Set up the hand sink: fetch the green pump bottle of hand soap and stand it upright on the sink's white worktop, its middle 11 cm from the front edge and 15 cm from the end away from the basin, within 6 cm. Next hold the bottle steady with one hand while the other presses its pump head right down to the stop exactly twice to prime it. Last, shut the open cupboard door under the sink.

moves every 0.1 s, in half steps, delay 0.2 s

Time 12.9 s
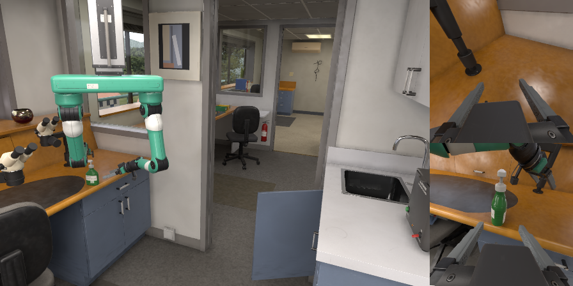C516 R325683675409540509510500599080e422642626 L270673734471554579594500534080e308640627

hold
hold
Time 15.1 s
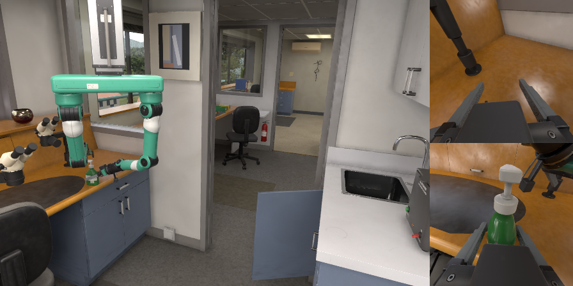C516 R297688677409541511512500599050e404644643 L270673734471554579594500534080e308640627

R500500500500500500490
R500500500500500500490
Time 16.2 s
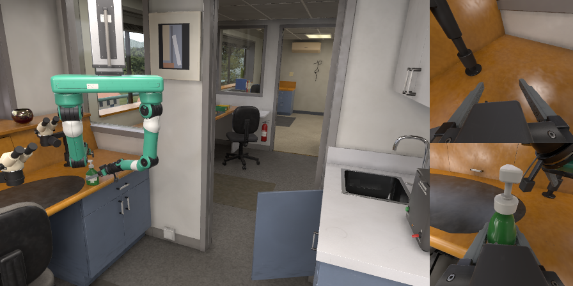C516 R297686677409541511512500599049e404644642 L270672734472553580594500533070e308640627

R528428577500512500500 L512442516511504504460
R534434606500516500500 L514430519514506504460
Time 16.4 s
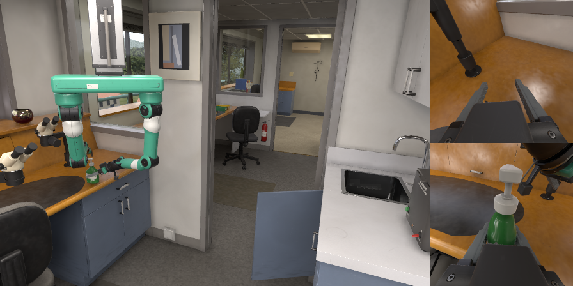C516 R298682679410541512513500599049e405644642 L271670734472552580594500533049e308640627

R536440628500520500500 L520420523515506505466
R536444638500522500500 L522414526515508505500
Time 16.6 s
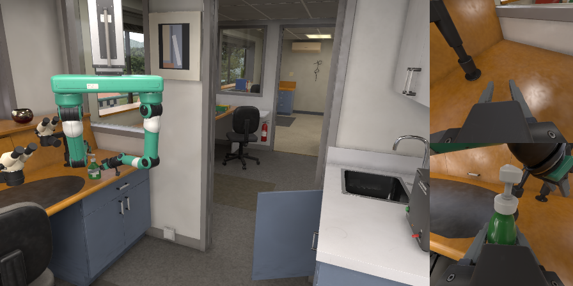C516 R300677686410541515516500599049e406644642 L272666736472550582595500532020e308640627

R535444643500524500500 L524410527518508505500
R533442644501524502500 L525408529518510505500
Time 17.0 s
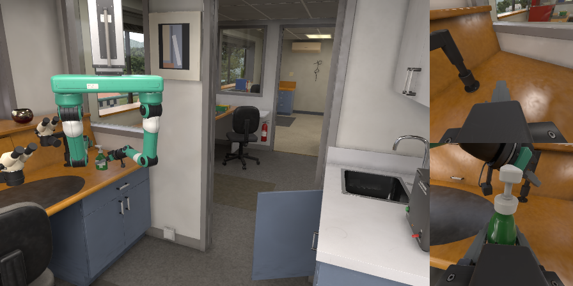C516 R305668706412541525527500596049e402643648 L275652740475542587596500528000e309640629

R530440644500526500500 L534412529517512504500
R527438644500526500500 L536412529517512504500
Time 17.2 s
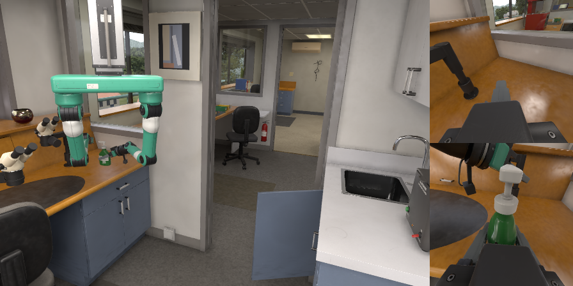C516 R307664717414541530533500594049e400642652 L277646742477538590597500525000e309639630

R525436643500526500500 L540414531517514504500
R523436642500528500500 L543416531518516503500
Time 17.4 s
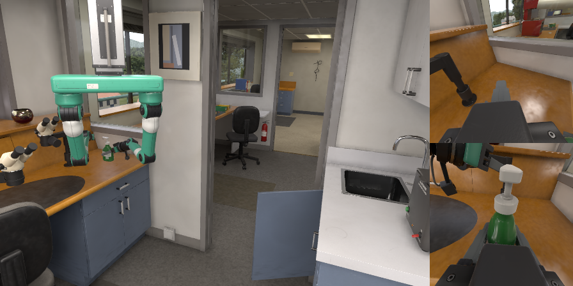C516 R310658731416541537541500591049e397641657 L280638744480533592598500522000e308639632

R521434642500528500500 L547418533518518503500
R521434642502528499500 L553424533515518502500
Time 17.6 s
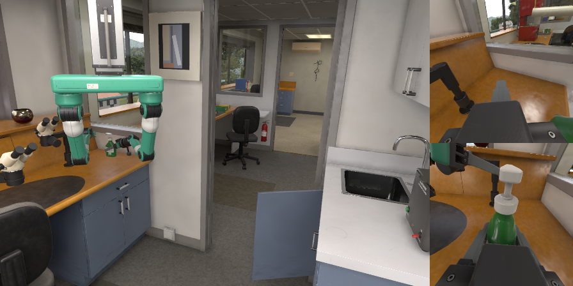C516 R311654741419541543547501588049e395638663 L283631747483528594598500518000e308638634

R521432642502528499500 L559434534513520502500
R519432640502528499500 L563444532511520501500
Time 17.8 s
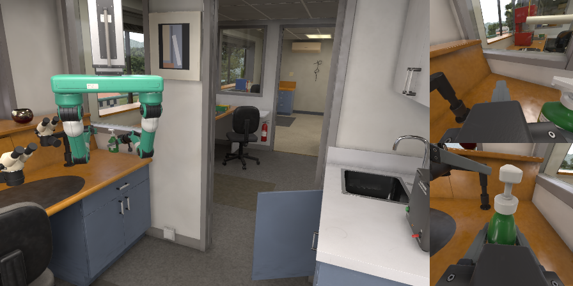C516 R313649752422541548553500585049e392635669 L288626749487524596599500513000e308637636

R517434634500528500500 L560458529508520501500
R514438626500526500500 L558472526506520500500
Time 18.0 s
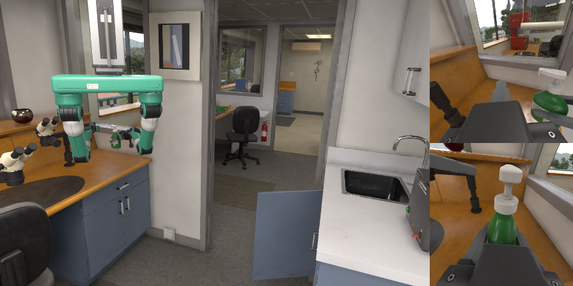C516 R314644762426541554559500581049e390631676 L292621752492521597600500508000e308636638

R510448603500522500500 L547484520503516500500
R508460578500518500500 L536492514502512499500
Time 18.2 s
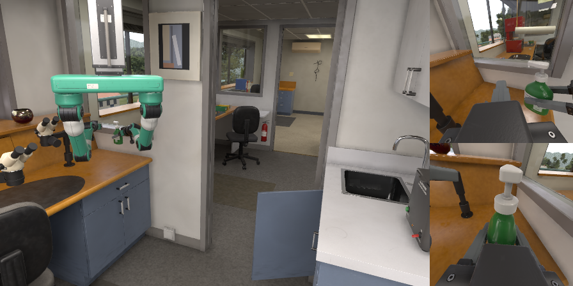C516 R315640772430541558564500577049e387627682 L296619754497520598600500503000e309635640

R504474547 L524496509500508500500
R503486524
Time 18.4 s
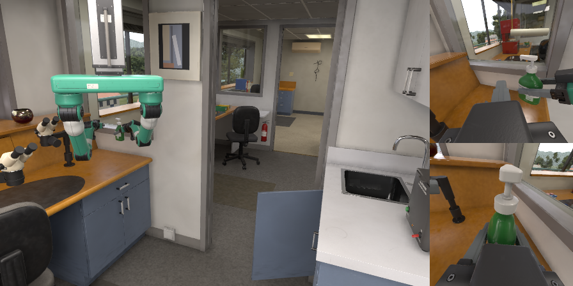C516 R316637778433541561568500574049e386623686 L299619755500520598600500500000e309635641

hold
hold
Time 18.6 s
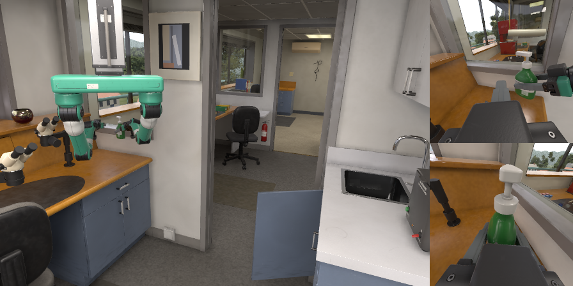C516 R316636779434541562569500573049e385621688 L300618755501520598600500499000e309634641

L500500500
hold
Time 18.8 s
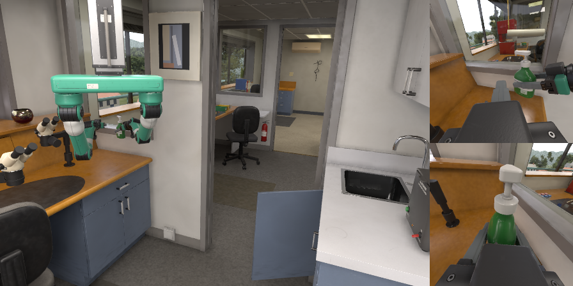C516 R316636780434541563569500573049e385621688 L300618755501520598600500498000e309634642

hold
B499498495
B497495486
B494490475
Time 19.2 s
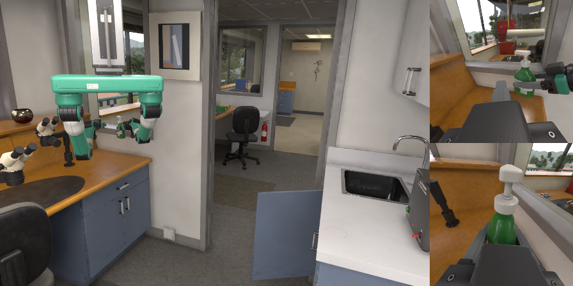C516 R318636780434541563569500572049e385621688 L302618756502520598600500498000e309634642

B492486465
B490482455
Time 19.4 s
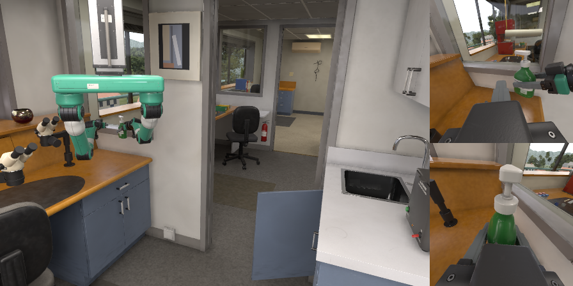C516 R326636781437541566572500569049e389621687 L309618757506520598600500494000e312634643

B487479446
B485476438
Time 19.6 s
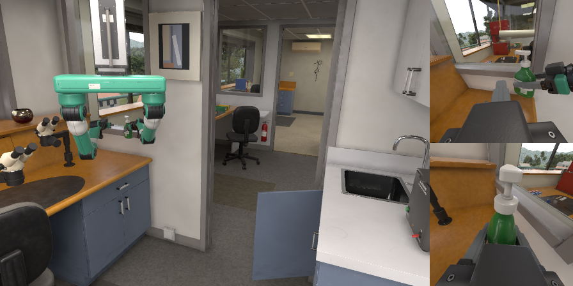C516 R341636783441541570577500564049e397621684 L323618760513520597599500487000e317634645

B483473431
B482471425
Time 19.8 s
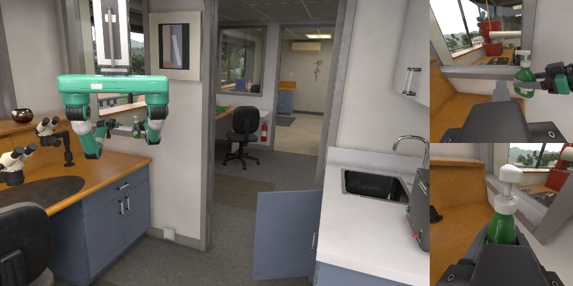C516 R362636783448541575582500557049e408621680 L342619762521520596598500478000e325634648

B481469421
B480468417
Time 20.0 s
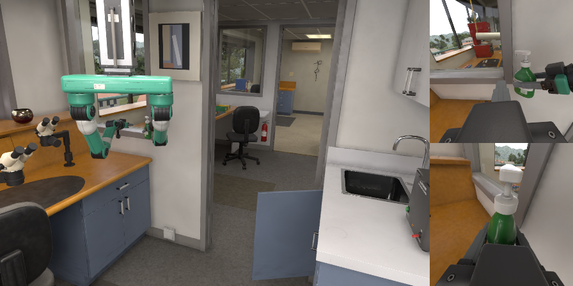C516 R380635781454541579586500550049e420621674 L358618762529520594595500470000e335634651

B479467415
B479467414
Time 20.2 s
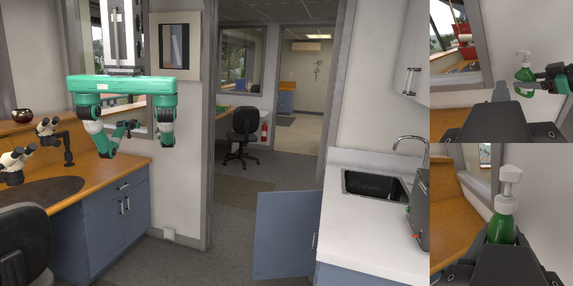C516 R413635775466541585593500537049e434621665 L388618759542520588590500457000e346634652

B479467415
B480468417
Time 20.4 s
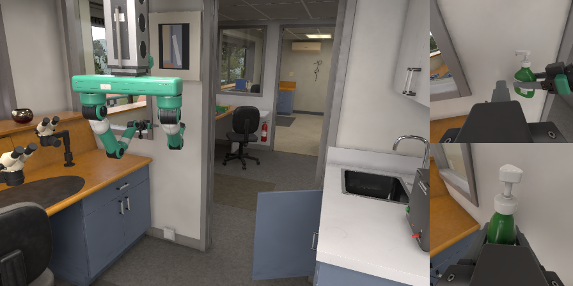C516 R433636768474541587596500528049e446621655 L407618755550520584586500449000e357634653

B480469420
B482471424
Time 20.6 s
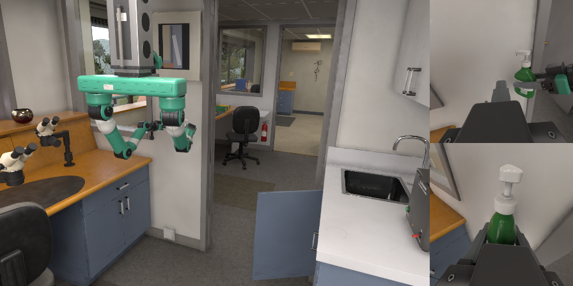C516 R458636757485541590599500517049e457621643 L430618747560520577579500439000e369634651

B483473430
B485476437
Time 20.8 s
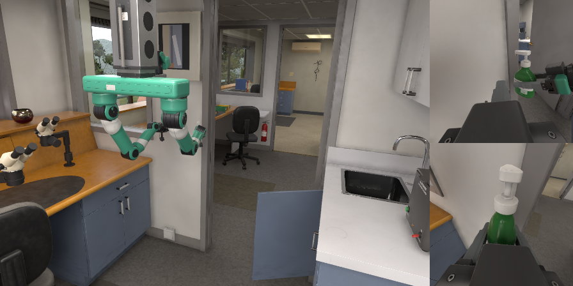C516 R484636741497541591600500503049e466621631 L455619735570520569570500429000e379634649

B487479445
B489482454
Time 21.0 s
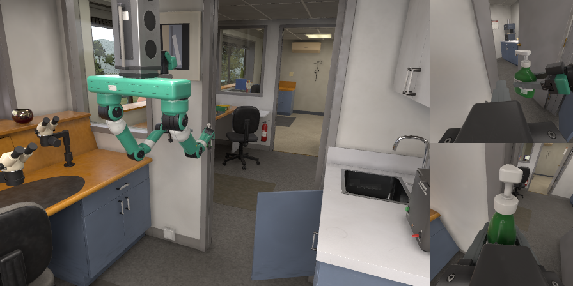C516 R496636732503541591600500496049e472621620 L467618728574520564565500424000e387634646

B492485464
B494489474
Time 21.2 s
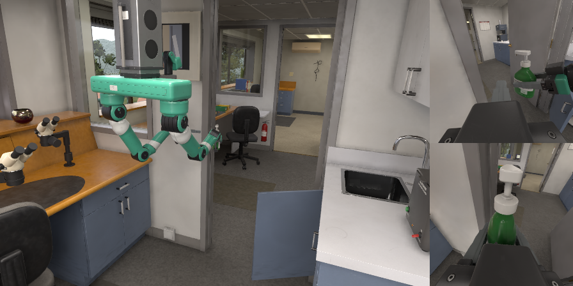C516 R510636720511541591599500488049e476621612 L480618718579520557558500419000e393634644

R498498501502500499500 B497494484
B499498493
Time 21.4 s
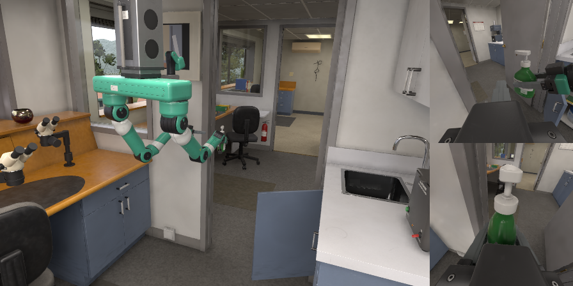C516 R515636714514541590599500485049e478621606 L486618713581520555556500417000e397634642

B502499494
B505499489
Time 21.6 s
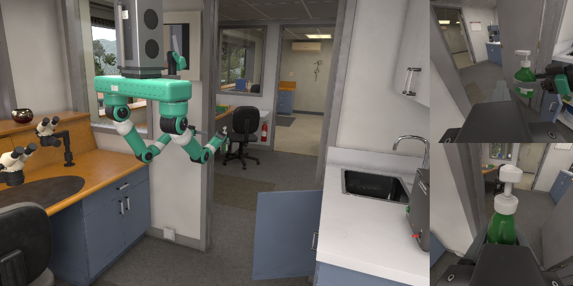C516 R516636713515541590599500484049e479621605 L487619713582520554555500417000e398634642

B508498481
B511497474
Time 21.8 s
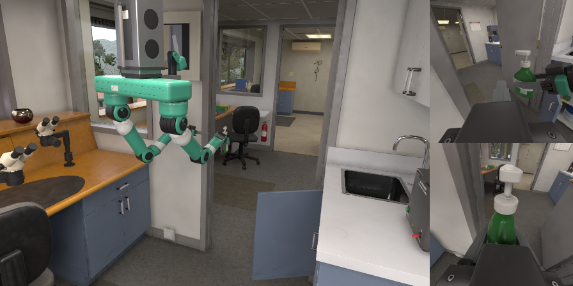C516 R518636713516540590599500483049e480621605 L489619712582520553554500416000e399634642

B513496466
B516495459
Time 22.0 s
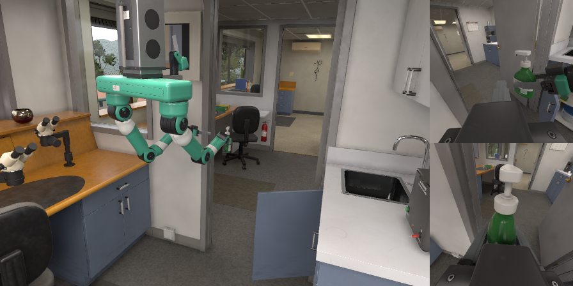C516 R524636711519540590598500480049e482621604 L495619711584520550551500414000e403634644

L500500500 B519494453
B522494447
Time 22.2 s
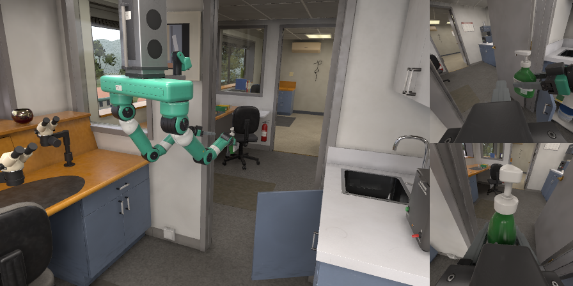C516 R536636705525540588596500472049e485621602 L507619707588520544545500411000e409634647

B524493440
B526492434
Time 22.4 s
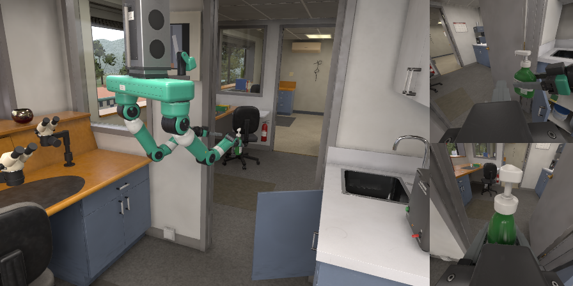C516 R549636698532540586594500465049e490621599 L520619703591520537538500407000e417634649

B528491430
B530491426
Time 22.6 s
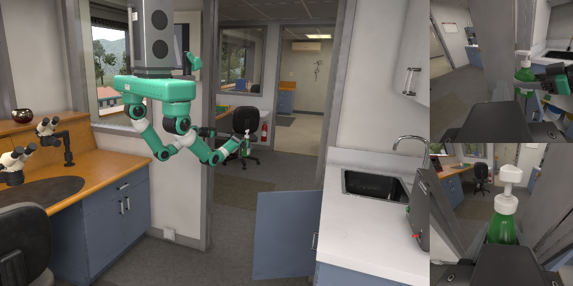C516 R559636690538540583591500459049e495621595 L531619697593520530531500405000e427634652

B531490422
B533489418
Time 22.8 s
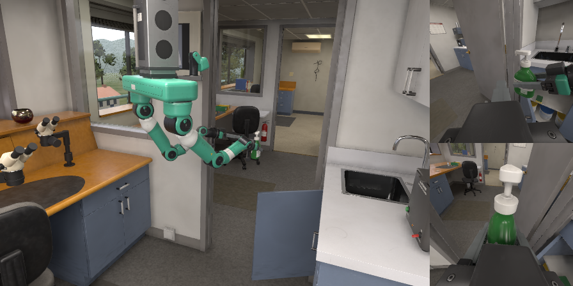C516 R575636678546540579586500449049e500621591 L547619688596520521521500402000e438634654

B534489415
B535489413
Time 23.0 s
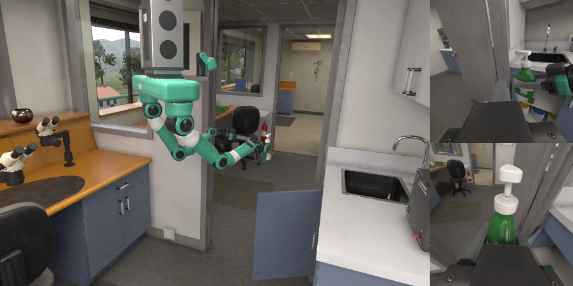C516 R590636663555540573580500440049e506621584 L564619676598520509509500400000e452634655

B535488411
B536488410
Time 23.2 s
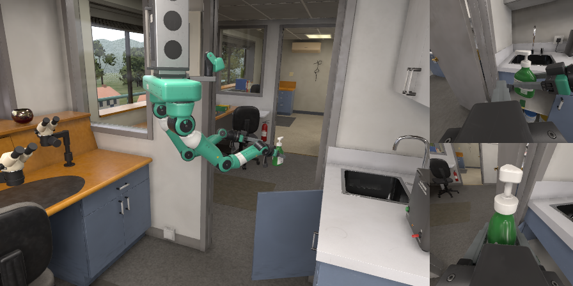C516 R604635645564540566572500430049e511621577 L580618661598520497497500400000e466634654

B536488410
B536488410
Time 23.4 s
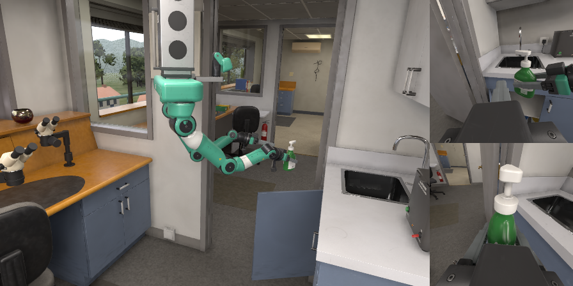C516 R616635625572540557562500422049e515621569 L594619644597520485484500401000e480634651

B535488411
B534488413
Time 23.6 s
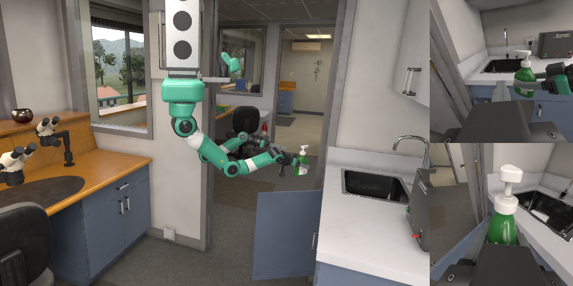C516 R627636597580540545549500413049e518621561 L609619620593520469469500405000e494634647

B534489415
B533490418
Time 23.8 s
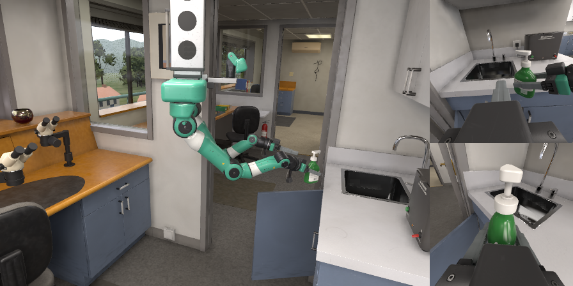C516 R632635581584540537541500409049e520621552 L615618605590520461460500408000e507634640

B531490421
B530490425
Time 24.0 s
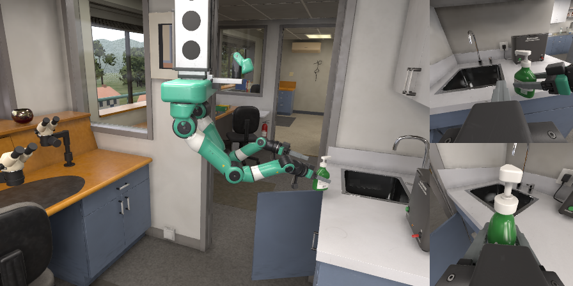C516 R635635559587540527529500404049e521621544 L622618585585520451449500414000e519634633

B528491430
B526492435
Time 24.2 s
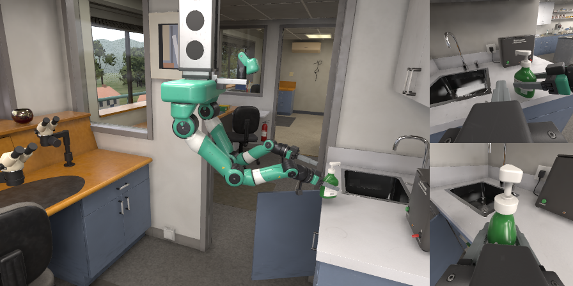C516 R636636539590540517519500402049e521621537 L625619566579520442440500420000e528634625

R500500500 B524493440
B522494446
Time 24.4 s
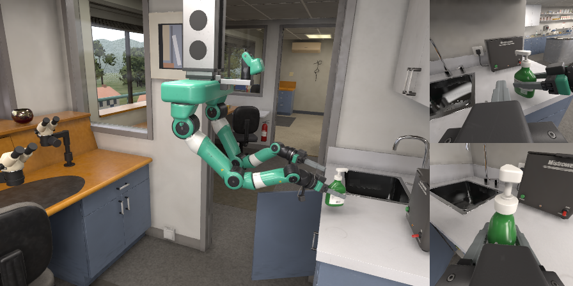C516 R635635521591540509510500400049e521621530 L627618549573520434433500426000e536634618

B519495452
B516495459
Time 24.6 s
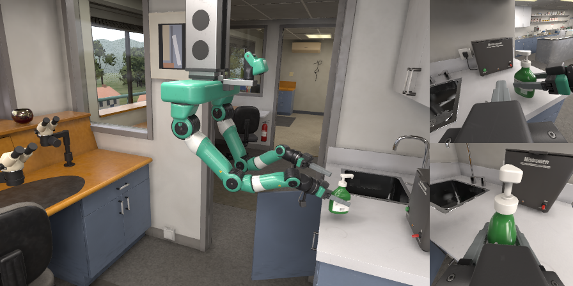C516 R633635507591540501502500400049e520621524 L627618535567520429427500431000e542634611

B514496466
B511497473
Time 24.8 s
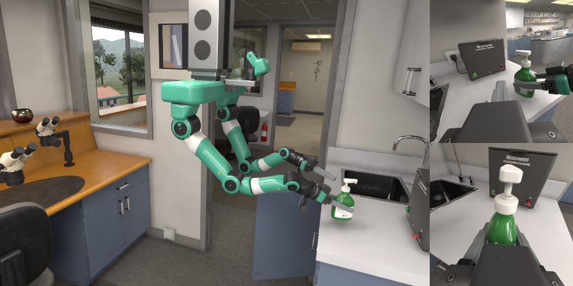C516 R631636496591540496495500400049e518621520 L627619525563520425423500436000e546634605

B508498481
B505499488
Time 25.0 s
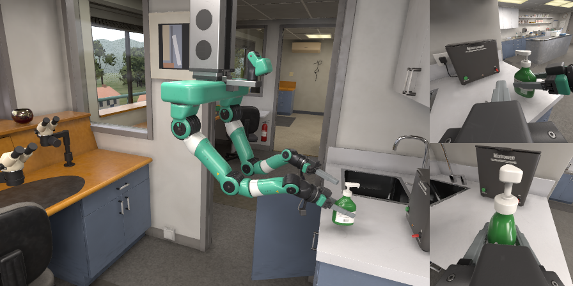C516 R629635488591540492491500400049e518621518 L626618517560520422421500439000e548634601

hold
hold
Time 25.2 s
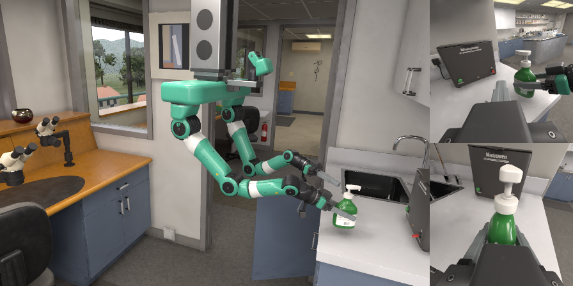C516 R628636484591540490489500401049e517621516 L625618514558520421419500441000e550634599

hold
hold
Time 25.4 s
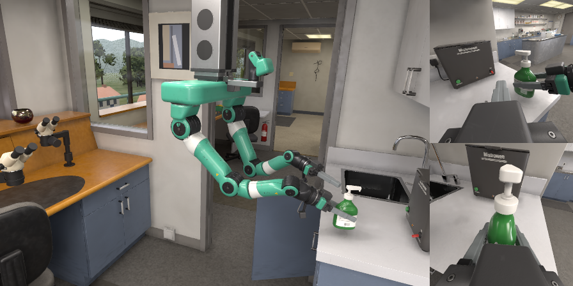C516 R628636485591540490489500401049e517621516 L625619514558520421419500441000e550634599

R503500500
R510504502 L499498496
R522510504 L501494492499502498500
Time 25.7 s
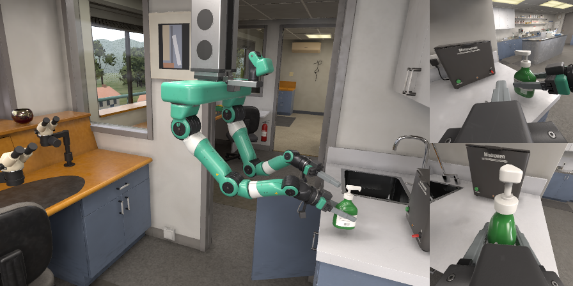C516 R628636485591540490489500401049e517621516 L625619514558520421419500441000e550634599

R538518510 L500490484497504500500
R546524510 L499484477496506498500
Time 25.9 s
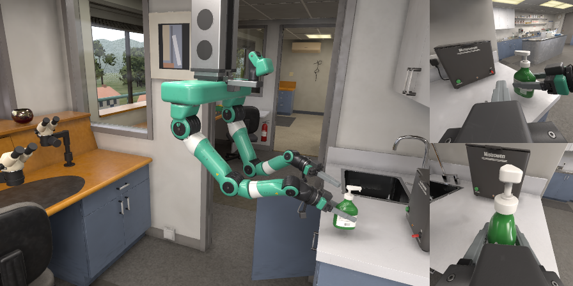C516 R629637485591541490489500401049e518620516 L625618513558520421419500441000e550634599

R540526510 L498480470496508498500
R528528507 L495476464495510497500
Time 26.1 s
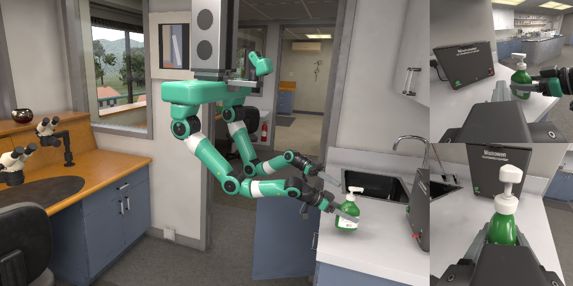C516 R632638486591540490489500401049e520618516 L625617512557519420419500442000e550634598

R515526505 L496470459493512495500
R507522502 L496468453493512495500
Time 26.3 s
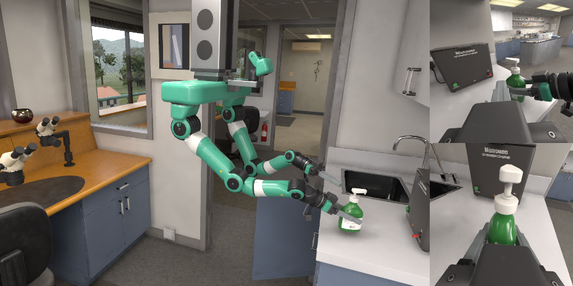C516 R635640486591540490489500401049e522615516 L625616510555518418417500444000e551633597

R503514500 L495468451493512495500
R502508499500500500515 L494468454493512495500
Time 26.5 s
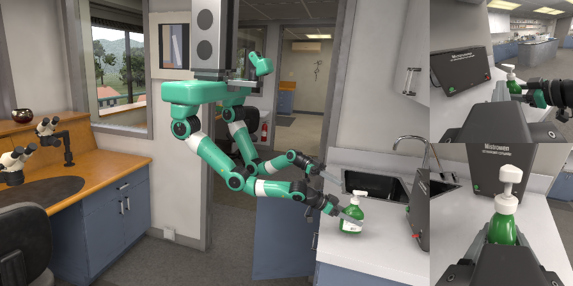C516 R636642487591540490489500401049e523615516 L625614506553516417415500447000e553632595

L494472460495510497500
L495476467495510497500
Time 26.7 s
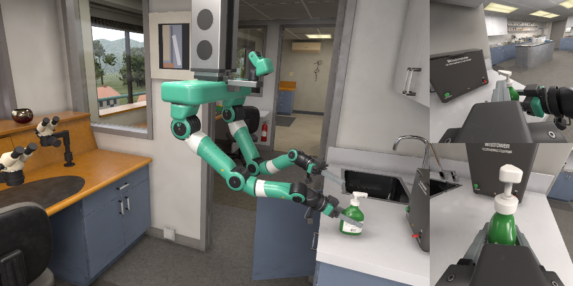C516 R636643486591540490489500401061e523614516 L624610502550513414414500450000e554630593

L496482474
R500500500 L498488480
